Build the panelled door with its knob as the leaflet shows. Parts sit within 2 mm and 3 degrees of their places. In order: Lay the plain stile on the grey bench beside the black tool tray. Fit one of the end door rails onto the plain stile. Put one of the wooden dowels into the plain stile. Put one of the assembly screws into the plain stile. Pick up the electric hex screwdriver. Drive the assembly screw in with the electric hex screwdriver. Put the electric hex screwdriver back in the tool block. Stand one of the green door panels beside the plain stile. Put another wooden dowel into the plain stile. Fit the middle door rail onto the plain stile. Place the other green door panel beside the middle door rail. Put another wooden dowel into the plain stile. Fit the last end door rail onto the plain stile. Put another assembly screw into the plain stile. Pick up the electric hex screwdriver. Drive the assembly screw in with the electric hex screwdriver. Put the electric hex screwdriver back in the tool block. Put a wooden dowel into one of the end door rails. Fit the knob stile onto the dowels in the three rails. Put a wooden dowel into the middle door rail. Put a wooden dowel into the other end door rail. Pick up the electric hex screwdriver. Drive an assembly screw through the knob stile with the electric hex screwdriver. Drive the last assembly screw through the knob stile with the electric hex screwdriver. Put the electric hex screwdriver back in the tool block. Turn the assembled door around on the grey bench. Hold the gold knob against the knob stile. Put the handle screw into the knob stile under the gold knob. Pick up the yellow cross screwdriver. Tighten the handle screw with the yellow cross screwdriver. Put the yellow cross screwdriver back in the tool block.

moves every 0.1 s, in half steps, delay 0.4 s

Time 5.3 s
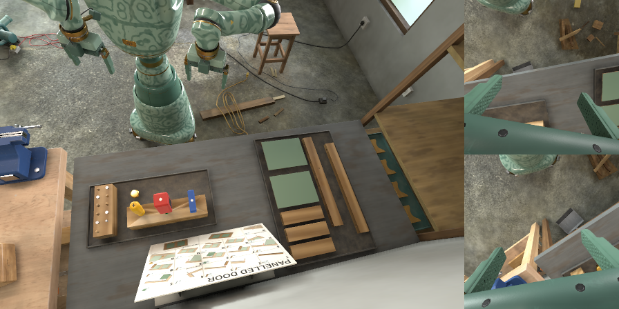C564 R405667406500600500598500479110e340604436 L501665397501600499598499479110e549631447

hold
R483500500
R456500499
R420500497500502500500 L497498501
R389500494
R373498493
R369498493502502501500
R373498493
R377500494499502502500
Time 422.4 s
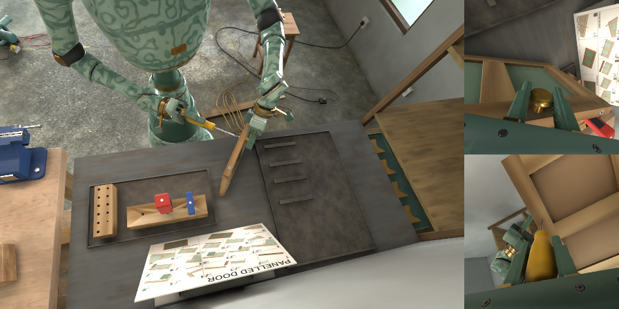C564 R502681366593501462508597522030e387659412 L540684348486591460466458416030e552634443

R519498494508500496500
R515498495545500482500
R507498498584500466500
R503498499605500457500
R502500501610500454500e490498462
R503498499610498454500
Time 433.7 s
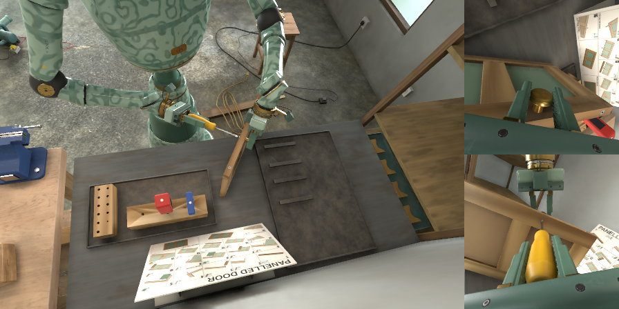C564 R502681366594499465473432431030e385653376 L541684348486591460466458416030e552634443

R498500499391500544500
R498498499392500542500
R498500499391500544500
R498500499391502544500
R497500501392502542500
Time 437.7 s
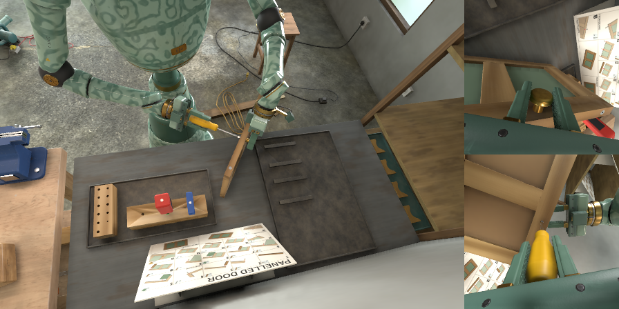C564 R504681365594501465519415549030e385656389 L541684348487591460466458416030e552634443

R504498499577498468500
R505496498597498460500
R505496498602498458500
R505496498602498458500
R505496498594498462500
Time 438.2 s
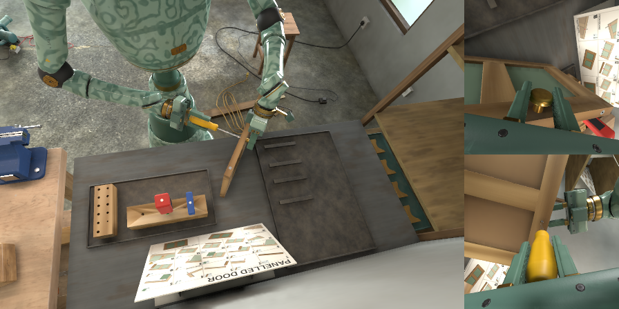C564 R504681365594501465515408537030e385656387 L541684348487591460466458416030e552634443

R505496498562498475500
hold
hold
hold
R504498499540500483500
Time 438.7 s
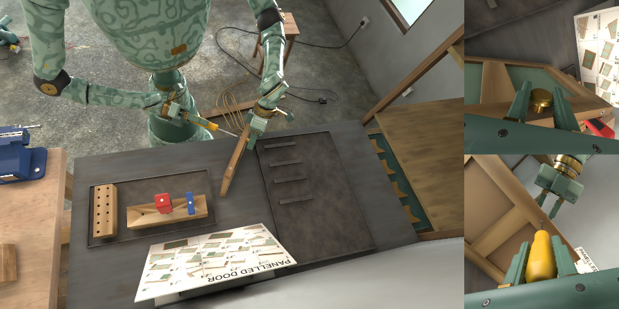C564 R504681365594499465481414453030e387654377 L541684348487591460466458416030e552634443

R504496499580500467500
R505496498597498460500
R505496498599498461500
R505496498600498459500
R503498497593498461500
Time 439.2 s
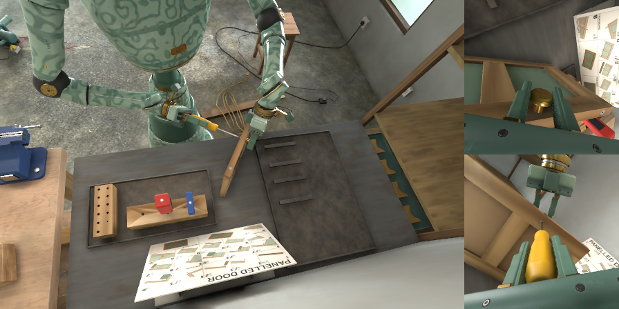C564 R504681365593498464475427436030e387653376 L541684348487591460466458416030e552634443

R505498498560498475500
hold
hold
hold
R493496502
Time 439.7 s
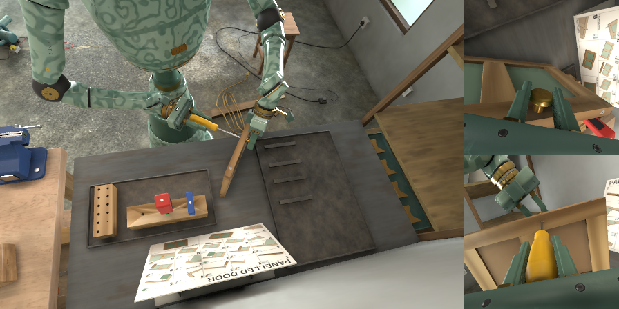C564 R504681365593498463464512408030e389652371 L541684348487591460466458416030e552634443

R485496507493500502500
R485496507456500516500
R492498504416500532500
R497500501396500541500e492504512
R499500502392500542500
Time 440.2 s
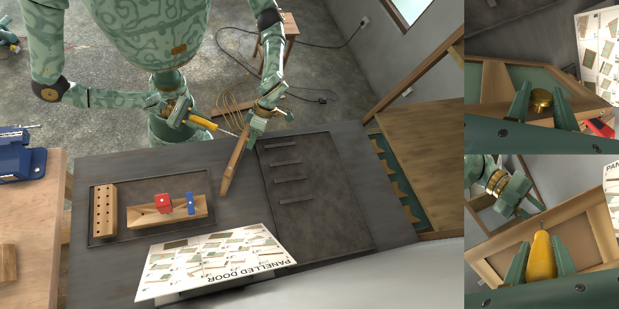C564 R503681365593498463464522409030e389651370 L541684348486591460466458416030e552634443

R499500502391500544500
R499500502391502544500
R499500502392502542500
R499500502392500542500
R498500499391500544500
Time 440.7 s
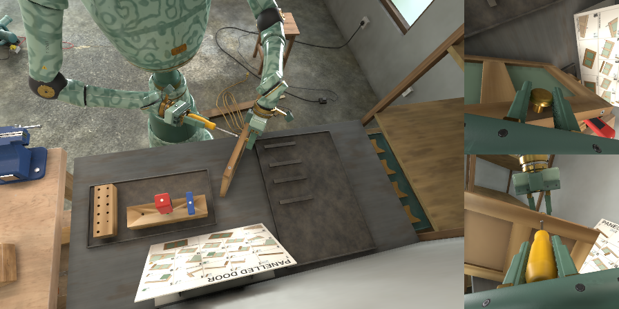C564 R502681366594498465471441425030e386652374 L541684348486591460466458416030e552634443

R498498499391500544500
R498500499391500544500
R499500502392500542500
R497500501392502542500
R498500499391502544500
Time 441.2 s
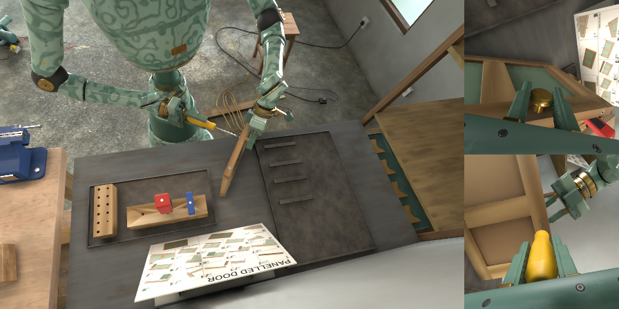C564 R502681366594500466505401513030e383654382 L541684348486591460466458416030e552634443

R498500499391502544500
R498500499391500544500
R498500499393500543500
R500498500393500543500
R500498500392502542500
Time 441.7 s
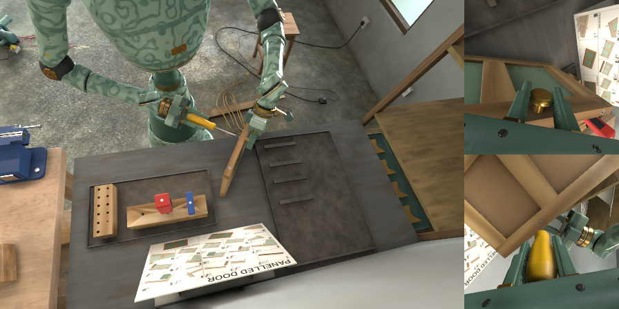C564 R502681366593502465534465587030e383657396 L541684348486591460466458416030e552634443

R499498502392502542500
R497498501391500544500
R497498501399500540500
R500498500436500524500
R500500500478500509500
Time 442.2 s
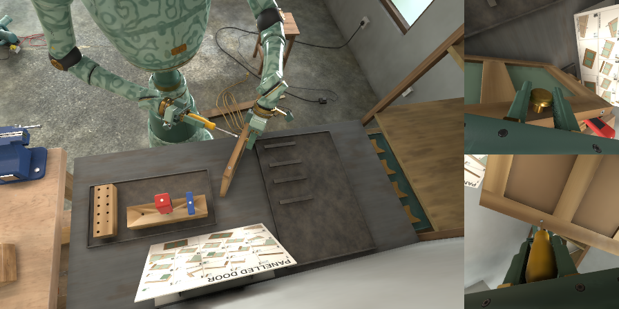C564 R502681366593501462528565571030e385658408 L541684348486591460466458416030e552634443

R500500500497500501500
R499498502500500500500
hold
R500498500
R510500495
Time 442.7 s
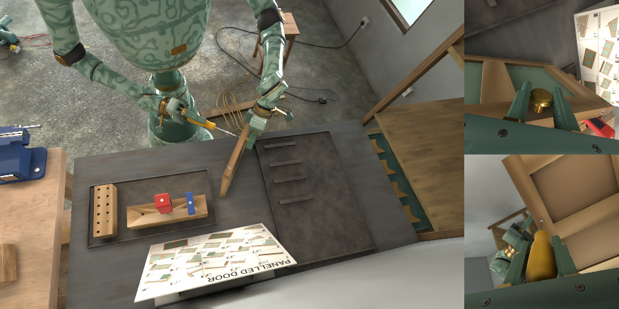C564 R502681366592501462508597521030e387659413 L541684348486591460466458416030e552634443

R520498490505498498500
R517498493540498483500
R508498496577500468500
R504498499597500460500e493498468
R503498499601498460500
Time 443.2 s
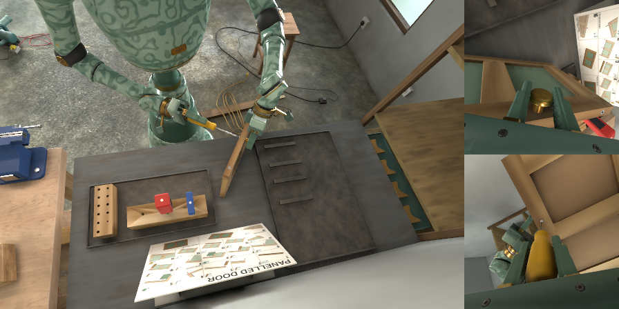C564 R503681365592501462508597522030e388659413 L541684348486591460466458416030e552634443

R503498497602498458500
R505498498594498462500
R505496498562500475500
R503496499525500490500
hold
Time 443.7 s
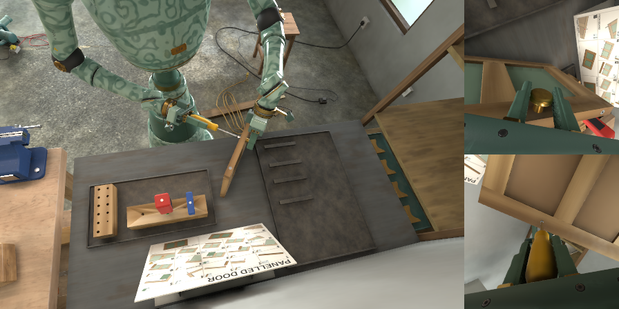C564 R504681365593502463531552579030e387659407 L541684348487591460466458416030e552634443

hold
R505498498540500483500
R505498498582500466500
R505496498600500459500
R505496498601500460500
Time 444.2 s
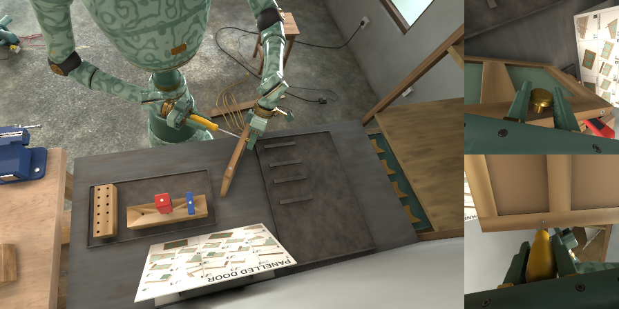C564 R504681365593502463536516592030e386659402 L541684348487591460466458416030e552634443

R505496498602500458500
R503496497595500460500
R503496497560498475500
R504496495525500490500
hold
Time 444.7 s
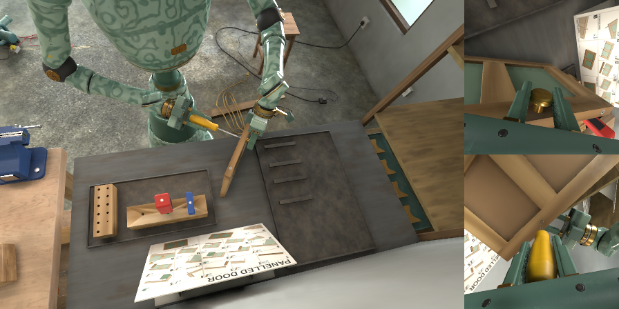C564 R504681365593502464530441575030e385658395 L541684348487591460466458416030e552634443

hold
hold
R508498496506500496500
R508496496523500489500
R508496496545500482500
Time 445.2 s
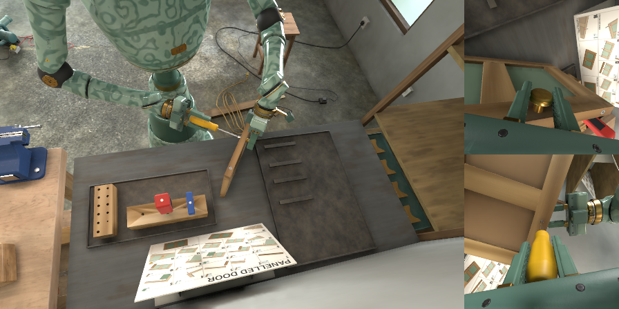C564 R504681365594501465519415549030e385656388 L541684348487591461466458416030e552634443

R506496496555500477500
R506496496557500476500
R506496496557500476500
R506496496555500477500
R506496496535500485500
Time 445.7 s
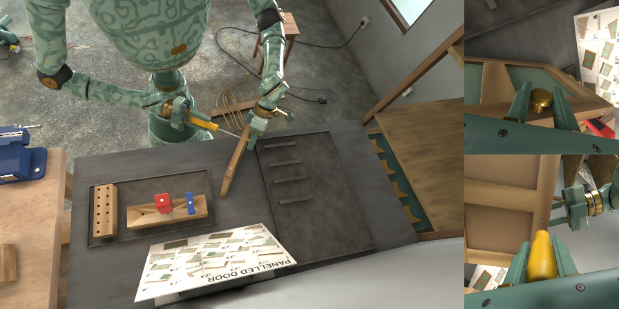C564 R505681365594501465512405530030e385656386 L541684348487591460466458416030e552634443

hold
R507496498505502498500
hold
hold
R496496499496500501500
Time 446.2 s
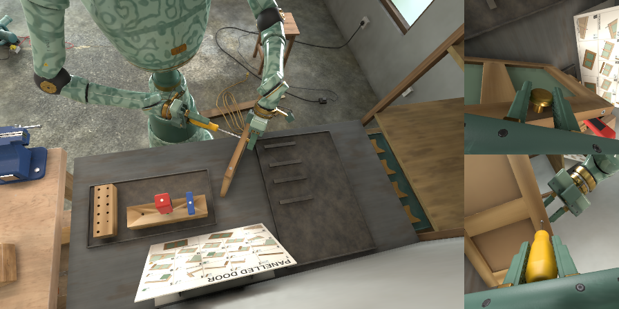C564 R504681365594500466497400491030e386654380 L541684348487591461465459416030e552634443

R489496502488500504500
R480496508
R475498510
R483498507
hold
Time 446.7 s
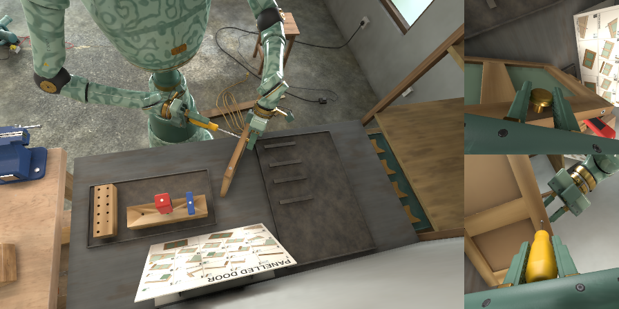C564 R504681365594500466498400493030e386654381 L541684348486591460465458416030e552634443

hold
hold
L507500498501500503500
R495498502498500499500 L512500496502500505500
R479498505494498500500 L510500497501500504500
R464496506487492500500 L504500499499500502531
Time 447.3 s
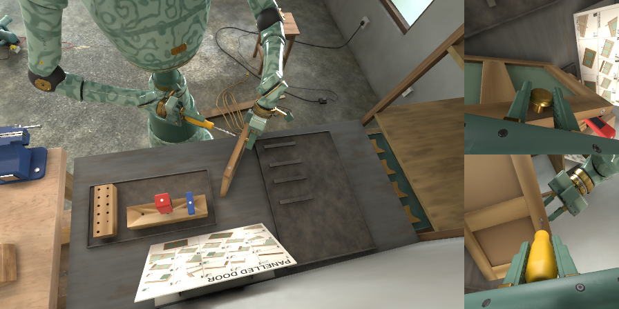C564 R500681366594500465498400496030e382653381 L541684348486591460465458416029e552634443

R462488495468482499500
R471482481449474499500
R478482473439470499500 L500500500501500498500
R478482473437470499500
R477484475437472499500
